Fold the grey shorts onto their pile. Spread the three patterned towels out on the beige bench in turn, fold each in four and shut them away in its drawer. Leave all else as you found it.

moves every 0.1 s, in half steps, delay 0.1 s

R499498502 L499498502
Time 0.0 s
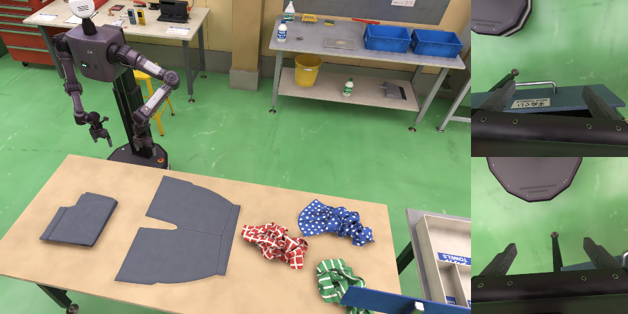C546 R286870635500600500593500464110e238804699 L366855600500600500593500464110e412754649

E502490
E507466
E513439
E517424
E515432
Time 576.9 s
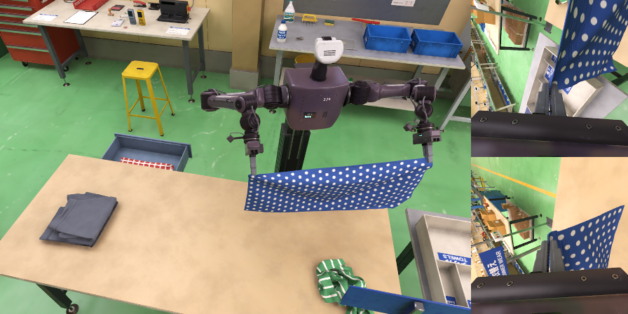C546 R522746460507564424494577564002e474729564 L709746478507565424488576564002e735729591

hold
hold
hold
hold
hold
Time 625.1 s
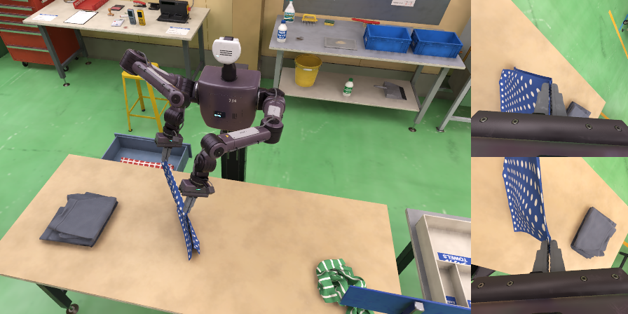C546 R421760492471591470416461462003e392679565 L454760425462583460422448467003e539715496

R447472457503486514500e511494494 L488472478505488517500
R446474453503486514500e514492489 L486474478505488517500
R448476451505486513500e508500480 L486476478503488518500
R448478451505486513500e503508475 L485478476503488518500
R446480449503486514500e508506476 L483482477503488518500
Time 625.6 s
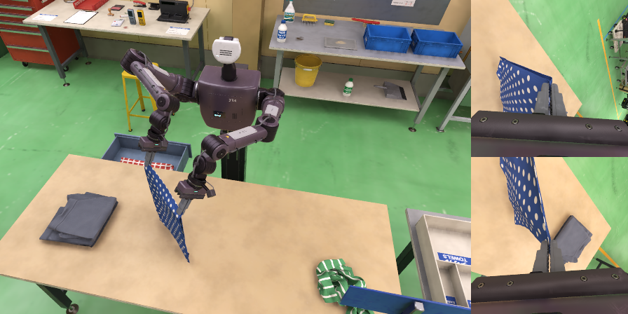C546 R405754478465588469428453449003e394679563 L449753417453578459436438456003e533715498

R448484453502486512500 L486484480503488516500
R470490473501490508500 L492490491502492510500
R495494493
hold
hold
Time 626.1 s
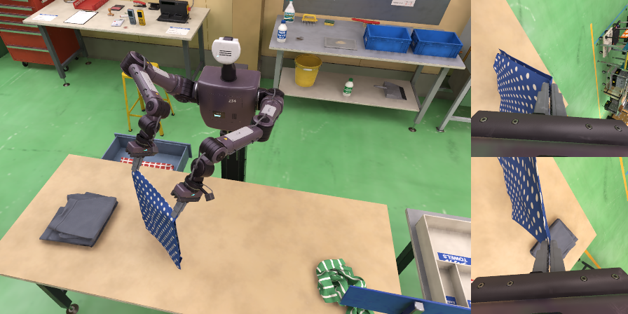C546 R398752471462587468434450443003e395679561 L446751414450575457443434451003e530715499

hold
hold
hold
R504498501 L503500506
hold
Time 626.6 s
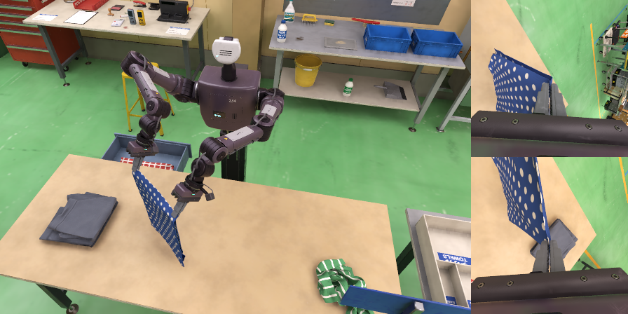C546 R398752471462587468434450444003e395679561 L446752414450575457443434451003e530715499

R505498503
hold
hold
hold
hold
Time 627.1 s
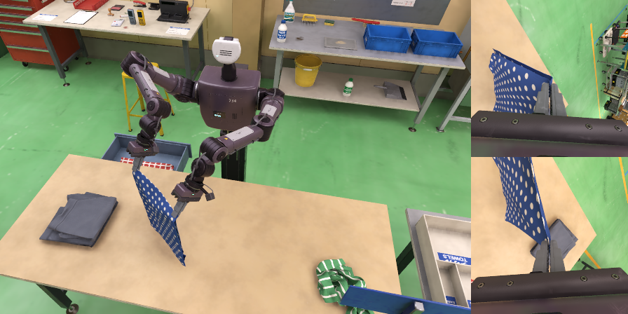C546 R398752471462587468434450444003e395679560 L446752414450575457443434451003e530715499

hold
hold
hold
hold
hold
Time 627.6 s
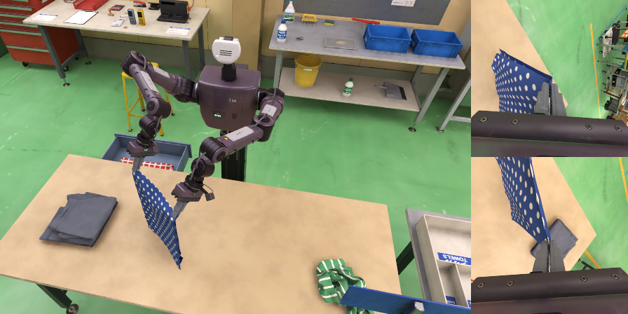C546 R398752471462587468434450444003e395679560 L446752414450575457443434451003e530715499

hold
hold
hold
hold
hold
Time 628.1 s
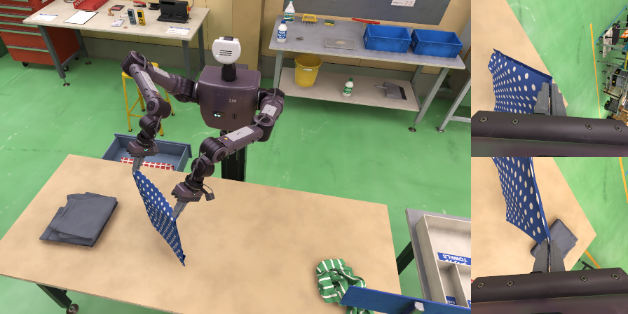C546 R398752471462587468434450444003e395679560 L446752414450575457443434451003e530715499

hold
hold
hold
hold
hold
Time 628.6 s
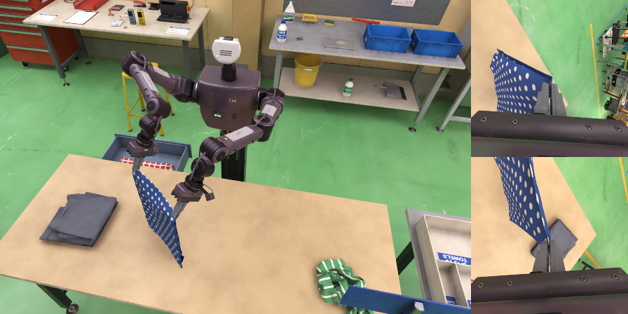C546 R398752471462587468434450444003e395679560 L446752414450575457443434451003e530715499

hold
hold
hold
hold
hold
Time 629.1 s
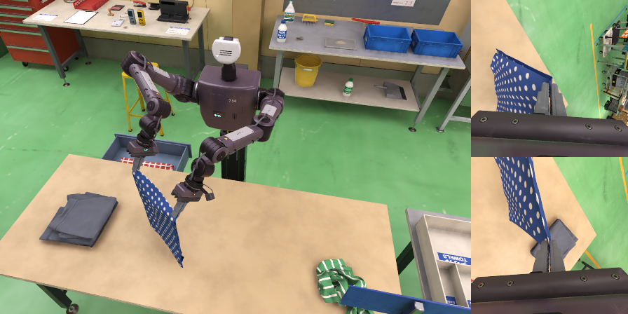C546 R398752471462587468434450444003e395679560 L446752414450575457443434451003e530715499

hold
hold
hold
hold
hold
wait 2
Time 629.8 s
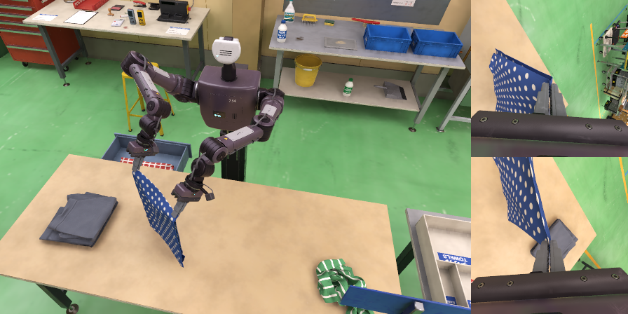C546 R398752471462587468434450444003e395679560 L446752414450575457443434451003e530715499

hold
hold
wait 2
R517514515 L519516517502500500500
R531530527 L532532529502500498500
R536536530 L539538531502500498500
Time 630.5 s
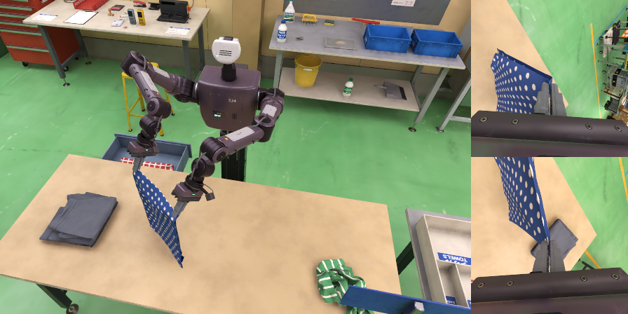C546 R399753472462587468434450444003e395679561 L447753415450576457443435451003e533716497

R536534528 L539536531
R534534528 L534536530504500499500
R532536529 L532536531504500497500
R530536529 L532536531503500495500
R532534529502500498500 L534534528
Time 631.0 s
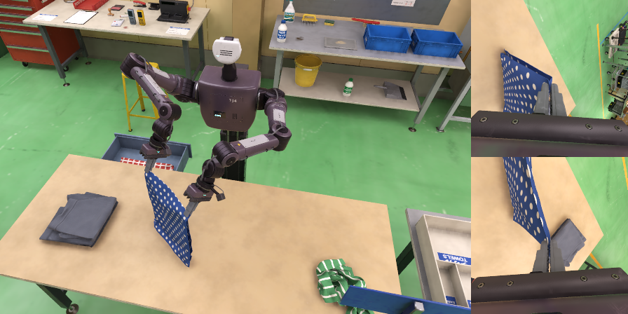C546 R409765480462586468434450444003e394681559 L458765424452578459441437449003e552726494

R534534528e509502484 L534534528504500497500
R534534528502500498500 L534534528504500497500
R532534529 L532534529504500497500
R532534529502500498500 L532536529504500497500
R532536529 L532536529503500495500
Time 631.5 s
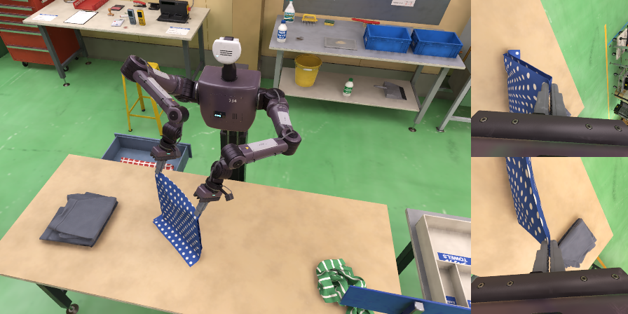C546 R418775487463588469433452443003e396682555 L466775431454580461439440448003e562732494

R532538529502500498500 L532538529503500495500
R532538529 L532538529504500497500
R532540531502500498500 L534542528504500497500
R534542528 L534542528503500495500
R534542528502500498500 L532544531503500495500
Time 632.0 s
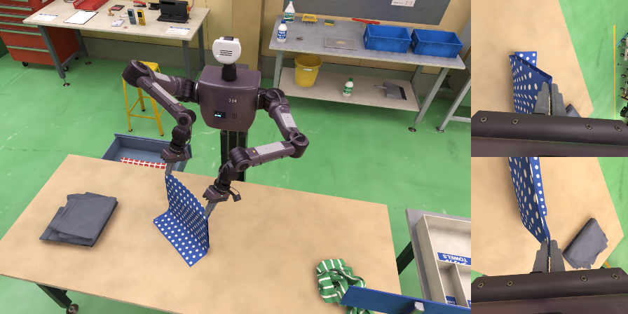C546 R426786495465589470432454443003e399685548 L475786438457583464437444446003e571738497

R532544529504500497500e526512465 L532544531504500497500
R532546531 L532544529504500497500
R532546531502500498500 L532544529504500497500
R534546528 L532546531503500495500e525514512
R532546529502500498500 L532546531503500495500e527514513
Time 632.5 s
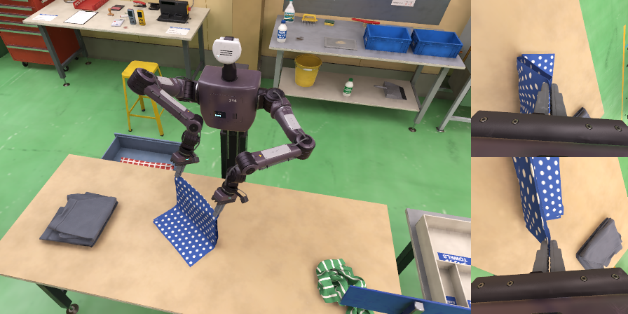C546 R435799502467590472431456442003e406689537 L484799446460585466436448444003e580743500

R532544531 L532544529e527516515
R532544531502500498500 L534546530504500497500e530516517
R534544530503498495500 L534544530504500497500
R532544531503498495500 L532544531501500496500
R532546531503500495500 L530544531501500496500
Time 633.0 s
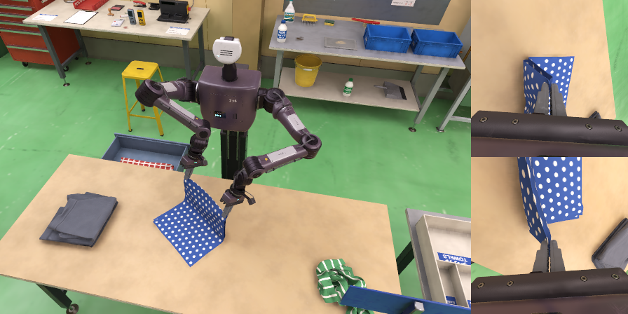C546 R444811509469591473431459441003e414695529 L492811453462587468434451443003e586746504

R533546533 L533546533504500497500
R533544533504500497500 L534544530504500497500
R534544530503500495500 L534544530
R534544530503500495500 L535544532502500498500
R533544533 L535544534502500498500
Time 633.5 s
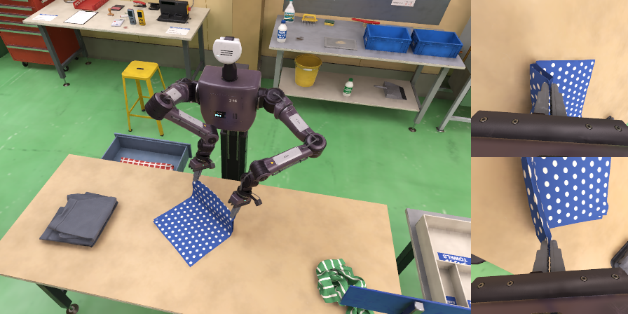C546 R453824517472593476429463440003e423706521 L501823461465589470433454442003e594750510

R533546533504500497500 L535544532502500498500
R535546534503500495500e538542485 L535544532504500497500
R537544534505500493500 L535544534503500495500
R537544534505500493500 L535544534
R535544534505500493500 L537544536502500498500
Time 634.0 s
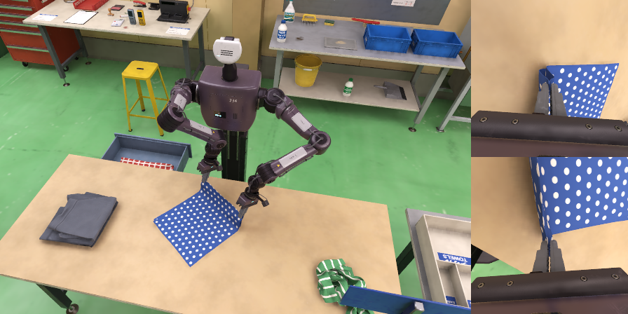C546 R464838527476595480428469438003e436721515 L513838470468591472431457441003e602753519

R537544536505500493500 L537544536502500498500
R535540534505500493500 L535540532502500498500
R521524523e494550499 L522524520e506502511
R505508507 Le500496498
hold
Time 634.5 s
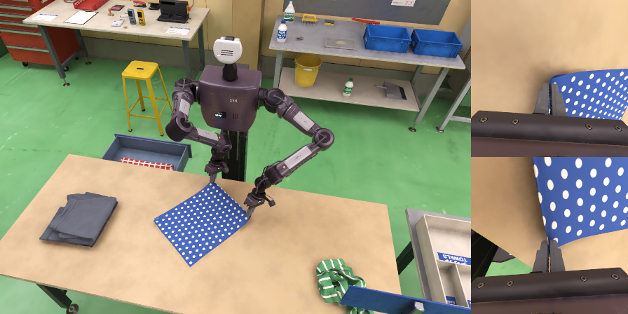C546 R473847534480597483426474437003e440732514 L521847477469591473431459440003e606754523

hold
hold
R501498504
L498498502
hold
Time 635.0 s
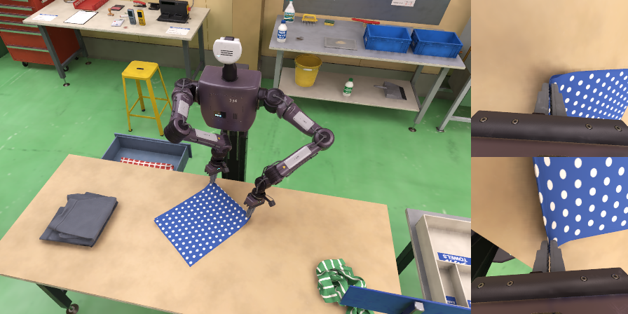C546 R472847534480597483426474437003e439733514 L521847477469591474431459440003e606753523

L496498501
hold
hold
hold
R503506506 L505506507
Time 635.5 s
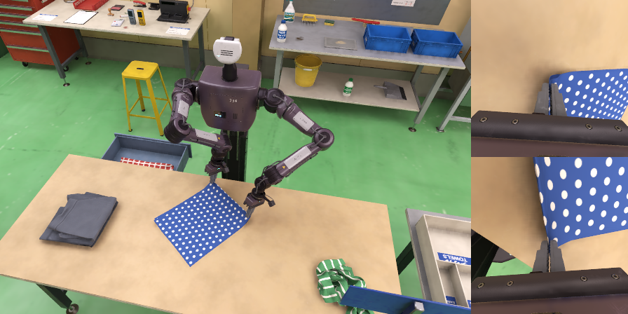C546 R472847534480597483426474437003e439733514 L520847477469591474431459440003e606753523

R508514511 L508514511
R510518512e506526501 L510516512
R510518512502500498500e496528503 L510516512
R510516512e494528503 L510516512
R508516511e496528503 L508516513
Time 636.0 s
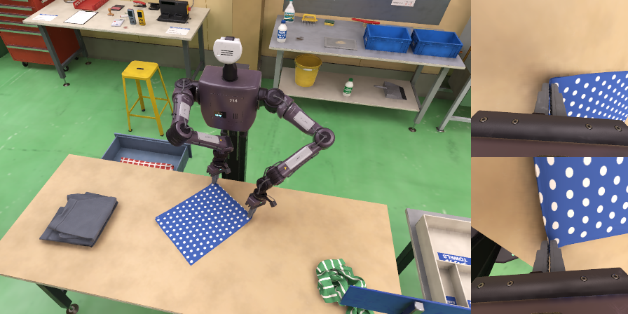C546 R475852536481597484426475437003e440738515 L523851480469591474431459440003e607754525

R505510507e496520503 L505508507
hold
hold
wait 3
R496498503
R494498503 L496498501
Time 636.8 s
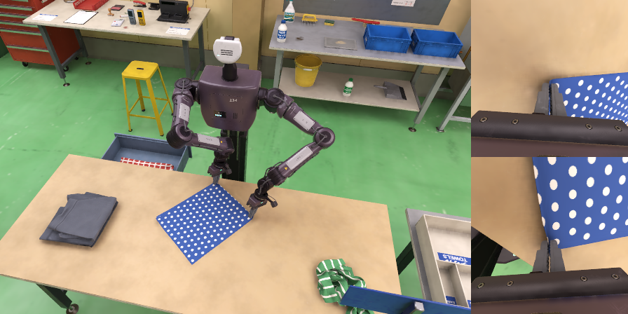C546 R476853537481597484426475437003e440742515 L524853481469591474431459440003e608754526

hold
hold
hold
R498500502500500500505 L498500502500500500510
L498500502500500500505
R499500504500500500508 L501498504500500500508
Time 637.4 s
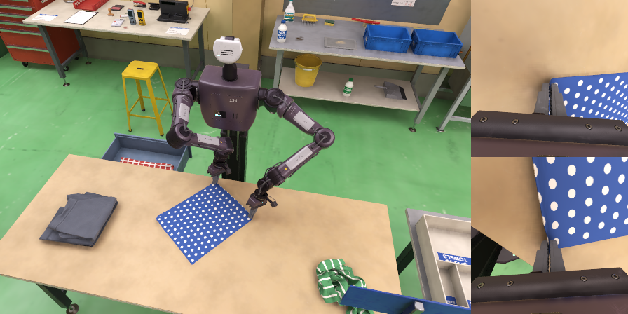C546 R476853537481597484426475437003e440742515 L524853480469591474431459440003e608754525

R501500504
hold
hold
hold
hold
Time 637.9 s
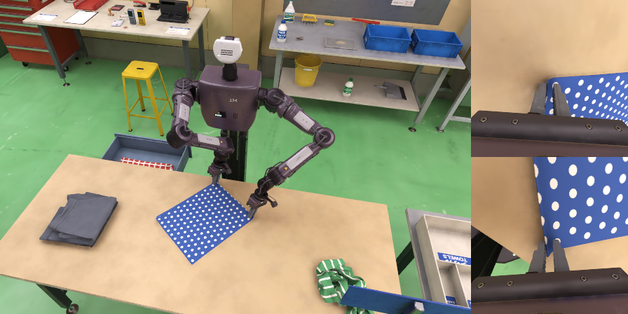C546 R476853537481597484426475437011e440742515 L524853481469591474431459440011e608754526

R498498502500500500505 L498498502500500500505
hold
R503496504502500498507 L503496506500500498507
R505492507503500495500 L505492507
R508486509505500493507 L508486509502500498507
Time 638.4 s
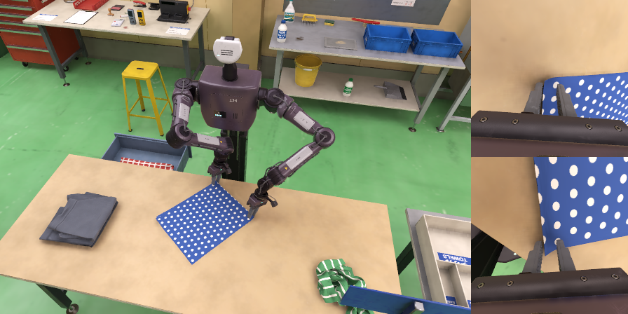C546 R477853538483597485426477437023e439742515 L525852481469592474431460440023e608754526

R508480511505500493500 L508478511503500495500
R503472507505500493503 L503470507505500493503
R499460504507500493500 L496458501509500492500
R496452499507500493503 L493450497510500490503
R493450497507500493500 L491450498510500488500
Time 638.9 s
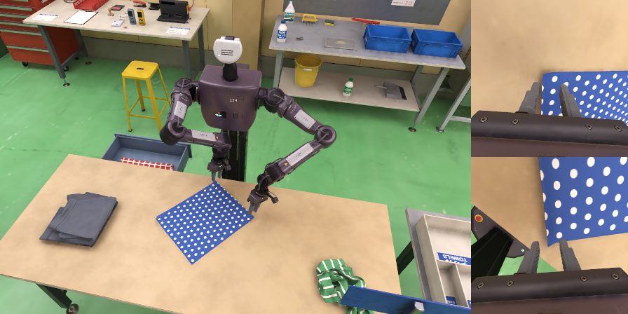C546 R478843539490599491425486436036e431735515 L526843482475595479428468438036e608751523

R491456496505504495500 L494458499510498488500
R486470492501512496500 L494470501507492493500
R484478489497520496504 L497480505505486495504
R481482487497522496500 L497482505505484495500
R479482484497520496500 L497484505506484497500
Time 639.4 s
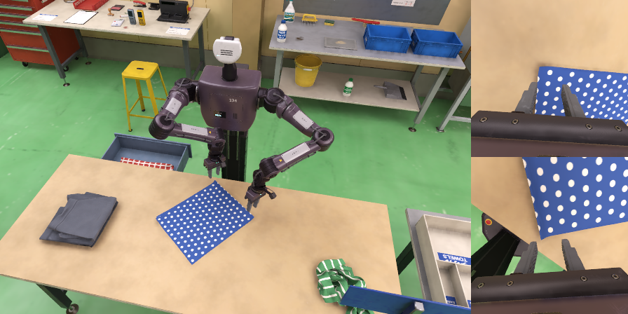C546 R474835536493600493417490446040e420728517 L525835482484597484432477430040e603749518

R474484481498520498500 L495486505506484497500
R469484477500522498504 L495486505506486497504
R465484474499522496500 L495486505506486497500
R462486473497520496500 L495488507506484497500
R460488469497520496500 L498488509505484495500e484492483
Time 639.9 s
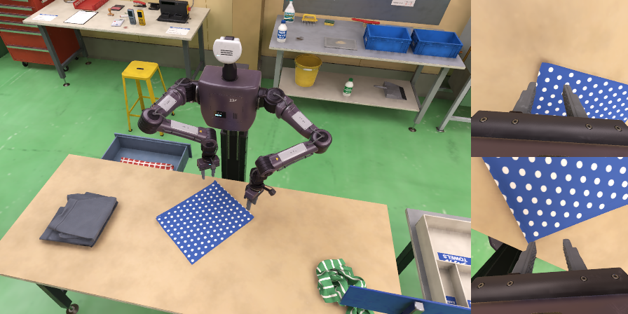C546 R467831529494600493408492462044e410725521 L524832482488598487442483421044e601749515

R457488465497522496503e451480530 L498490509505484495503e486486480
R452488462498522498500 L496490509506484497500e484486483
R450488461498520498500 L498492511506486497500e487488486
R445490457497520496500 L498492511506486497500e487488486
R443492456497522496504 L498492511506484497504e485492487
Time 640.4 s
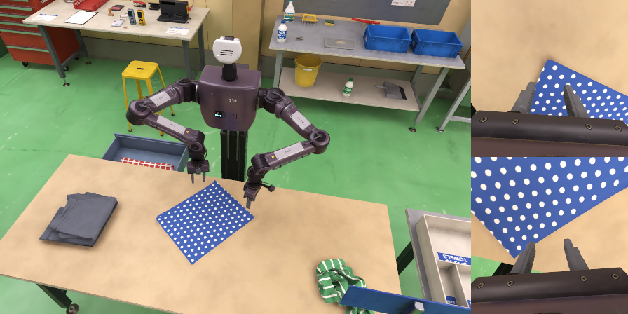C546 R454828518495600492402494481047e396720530 L523830484493599491454489412047e597746512

R438492453497522496500 L500492512506484497500e488490488
R435492449499520496500 L501494514506486497500e488486488
R435492445500520498500 L499494514506486497500e483488487
R432494444498522498504e471512532 L501496516506484497504e486492490
R428496442497522496500e473514530 L503496516506484497500e490492492
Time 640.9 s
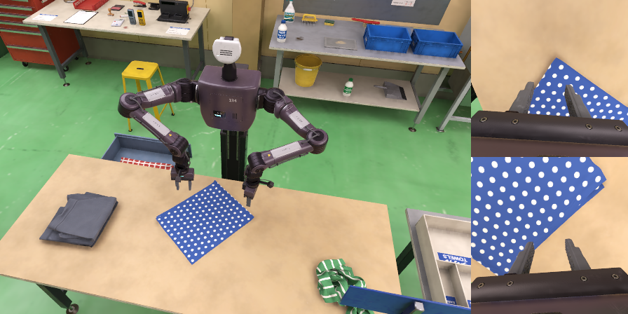C546 R436826504497600491400497502055e384719541 L523828488497600496467495406055e594743509

R424496441497520496500 L501496518506486497500e490490492
R421496436498520498500 L502498520506486497500e490490492
R435498447498518498500 L503500518504488497500e495494495
R469498475 L503498507502494498500
L503498504
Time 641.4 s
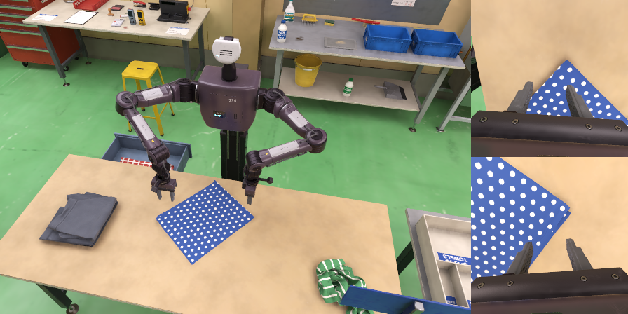C546 R417826488498600490402500520055e379721547 L524828492500600500480500402055e593740507

hold
hold
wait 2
R502498502 L502500502
R504498501
hold
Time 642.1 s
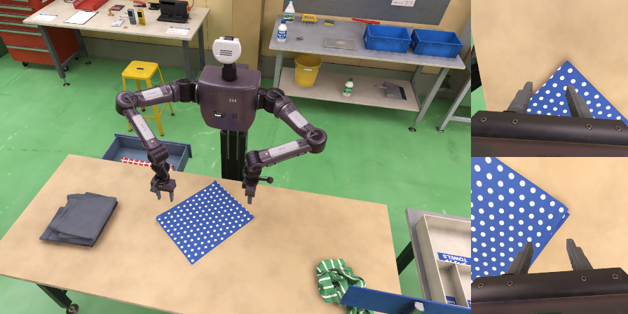C546 R417826488498599490402500520055e379721547 L524828492500600500480500402055e593740507

hold
hold
R514508469500512500503 L476506515500484500503e479492484
R529518438500522500500 L452514527500470500500e451488469
R533524429502524500500 L445518531500468500500e443486466
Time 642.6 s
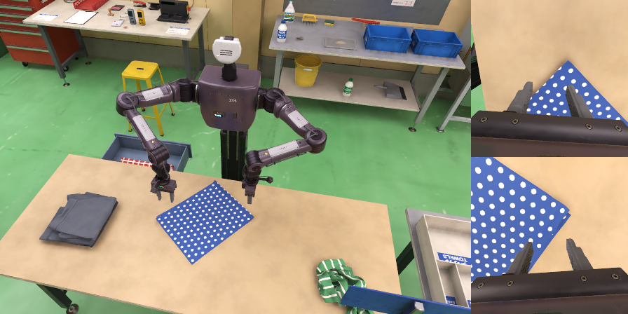C546 R420827483497599490403500526055e384723540 L521829494500600500488500401055e588739504

R532524433502526500500 L448518528500468500500e443486470
R529522440500526500500 L453518529500468500500e447496476
R526520446500524500500 L457520531500466500500
R523522451500524498500 L462520525500466502500
R522524455500526498500 L466520523500468502500e459512489
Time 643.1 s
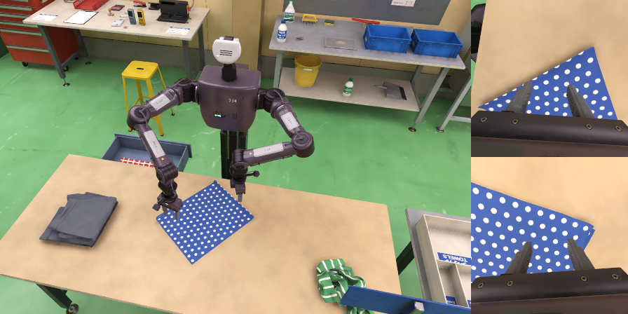C546 R428834465496600493412500548058e400730526 L507835501501600500519500402058e574740498

R519524460500526500500 L469522518498468500500
R516524464500524500500 L475524517500468500503
R513524473500524500500 L479524516500468500500
R510524480500524500503 L484522511500466500500
R508526488500524500500 L490522510500466500500
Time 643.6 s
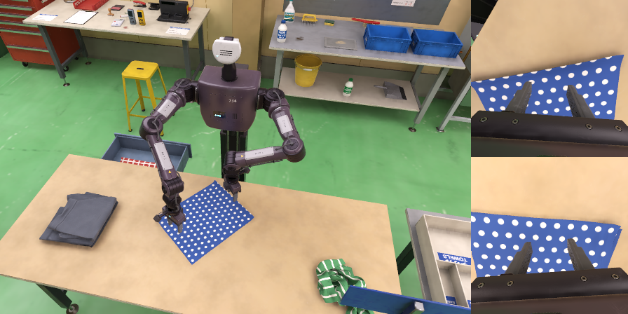C546 R432841455495600495425500566058e410737521 L500841505501600500546500411058e567744497

R505526493500524500500 L493526507500470500500
R503528495500514500500 L497528507498482500500
R502530500 L501530504
R500528502 L503530504
R498524502498500500500 L501526504
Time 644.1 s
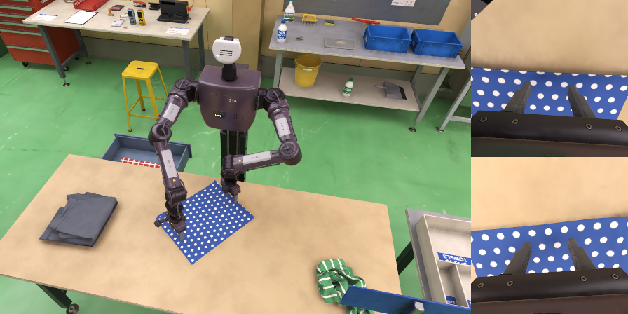C546 R433849453495600496436499577061e418744519 L498849506501600500564499423061e565750497

R501518504 L500518502
R501512504 L500512502
R501508504 L500510502
R499508504 L500508502e496500499
R499504504 L500504502500500502497e498496498
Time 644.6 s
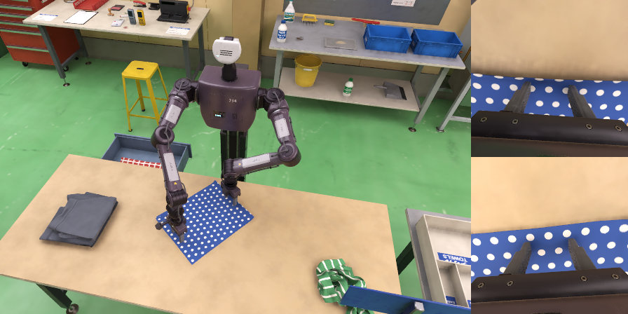C546 R433854452495600496436500577061e421748519 L498854507501600500564499423061e564753498

R499504504500500500497 L500502500500500502496
R499504504500500500496 L500502500500500500509
R499504504500500500509
hold
hold
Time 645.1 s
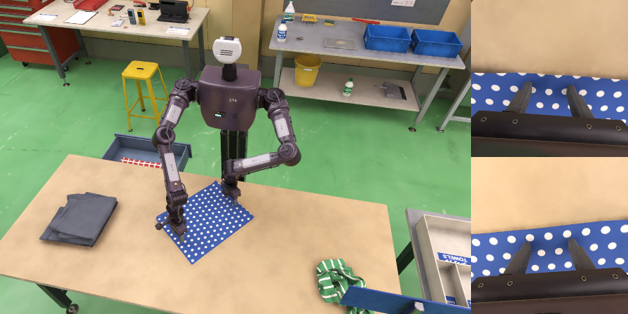C546 R433855452495600496436500577061e421748519 L498855507500600500564500423058e564753498

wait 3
R499504504500500500490
hold
hold
L500502502500500500497
R501504504500500500497
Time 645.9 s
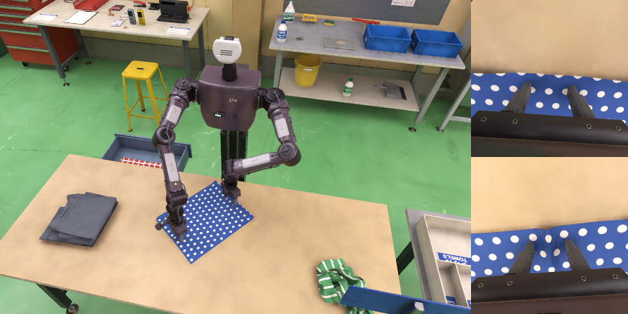C546 R433855452495600496436500577050e421748519 L498855507500600500564500423060e564753498

hold
R499504504500500500497 L500502502500500500508
hold
R499504506500500500497 L500502502500500500497
hold
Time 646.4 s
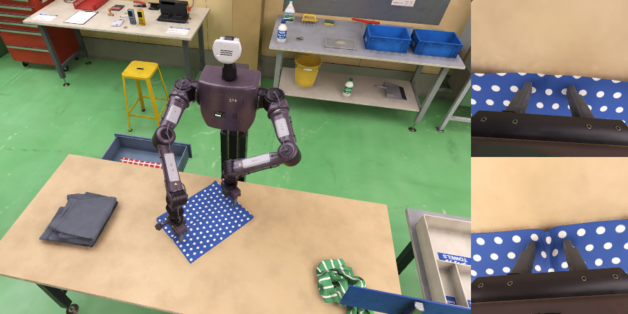C546 R433855452495600496436500577045e422748519 L498855507500600500564500423057e564753498

R499504504500500502497
L500502502500500500497
R501504504500500500497
L500502502500500498497
R499504506500500500497
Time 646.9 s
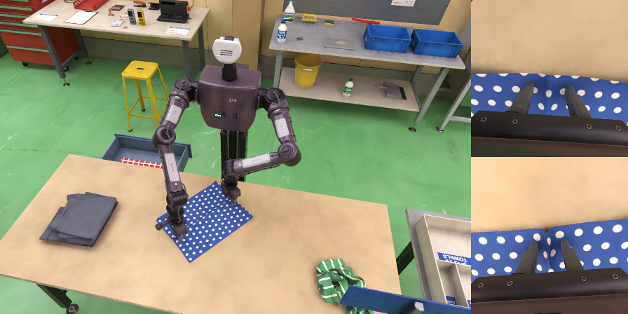C546 R433855452495600496436500577037e422748519 L498855507500600500564500423048e564753498

L500502502500500500497
R499504506500502500497
L502502502500500500497
R499504504500500500497
L502502502500500500497
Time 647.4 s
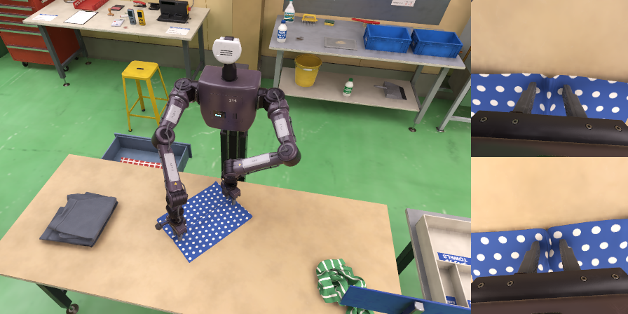C546 R433855452495600495437500577032e421748519 L498855507500600500564500423043e564753498

R501504504500500500497
L500502502500500498497
R499504506500500500497
L502502502500500500497
R499504504500500502497
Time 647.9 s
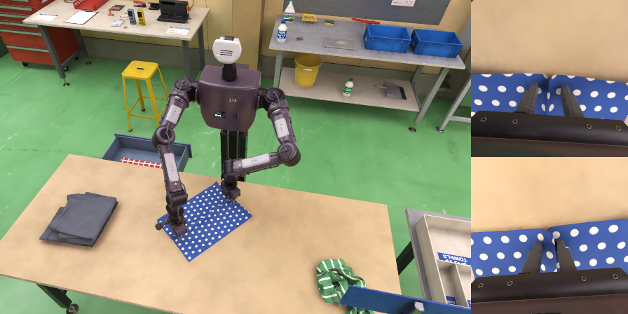C546 R433855452495600495437500577024e421748519 L498855507500600500563500423037e564753498

L500502502500500500497
R501504506500500500497
L500502502500500498497
R499504506500500500497
L500502502500500500497
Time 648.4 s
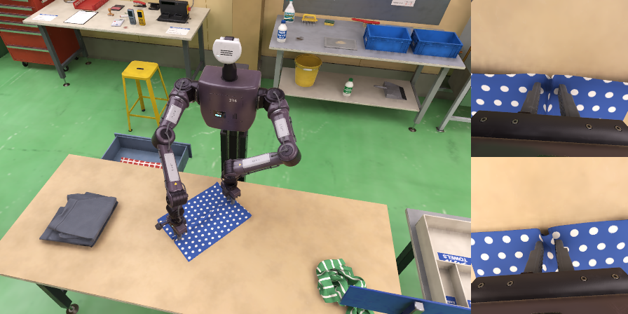C546 R433855452495600495437500577018e421748519 L498855507500600500563500423029e564753498

R499504506502500500497
L502502502500500500497
R499504506500500500497
L500502502500498500497
hold
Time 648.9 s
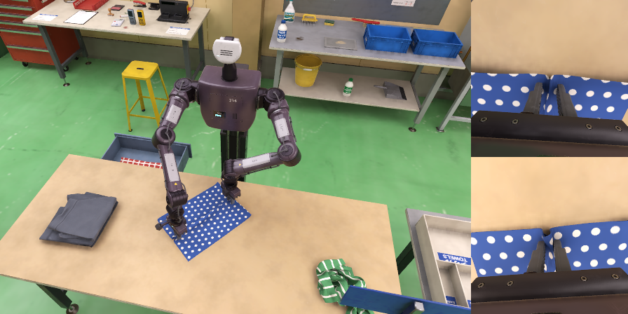C546 R433855452495600495436500577014e421748519 L498855507500600500563500423023e564753498

L500502502500500500497
hold
L500502502500500500497
hold
L500502502500500500497
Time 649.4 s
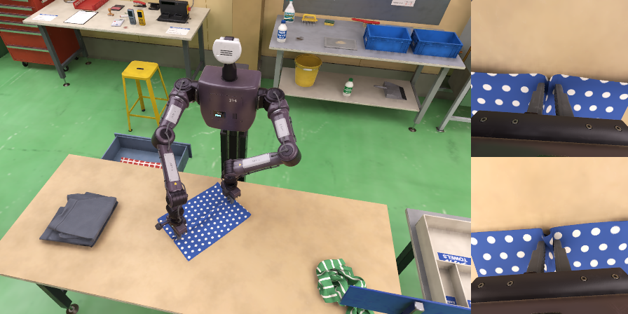C546 R433855452495600495436501577014e421748519 L498855507500600500564500423016e564753498

hold
L500502502500500498497
hold
L500502502500500500497
hold
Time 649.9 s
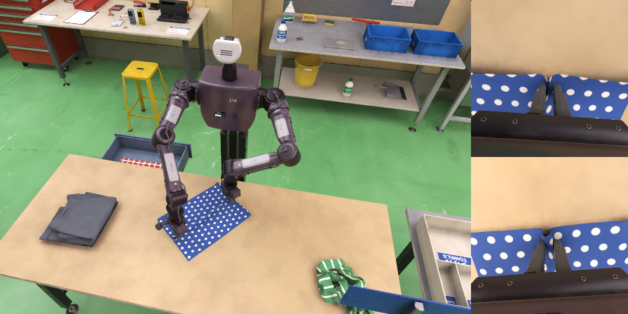C546 R433855452495600495436501577014e421748519 L498855507500600500564499423011e564753498

L502502502500500500497
hold
hold
hold
hold
L500502502500500500508
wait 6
R497504507502500502493 L500502502500500500490
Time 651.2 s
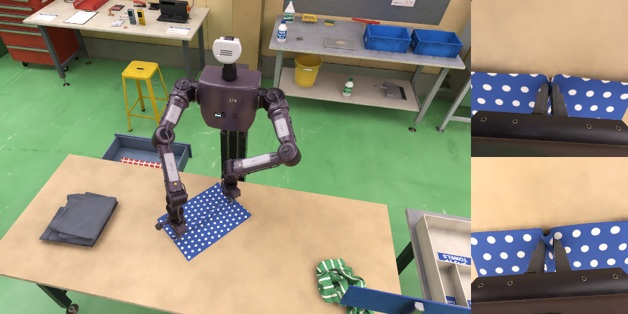C546 R433855452495600495436501577014e421748519 L498855507500600500564500423005e564753498

R497504507502500502493
R499504506500500500493
hold
hold
hold
